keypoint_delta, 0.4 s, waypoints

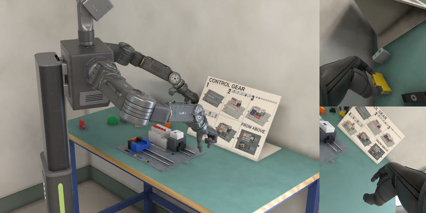R 171 823 1724, 0 100 1, 71 0 71, 21, tips 12 16 104, 12 62 105, 5 37 62, -9 34 56, -18 33 50. L 167 930 2408, 7 98 20, -95 0 31, 17, tips 13 -18 104, 13 -59 105, 5 -37 61, -8 -34 55, -18 -33 50. Base. Camera 973, 0 35 94, 100 1 0

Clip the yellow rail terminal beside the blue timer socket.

R500500499496499498502499504t500500500i500500500m500500500r500500500l500500500 L481441495512501495484501504t500491498i501508499m500500496r500500496l500500499 B500500500
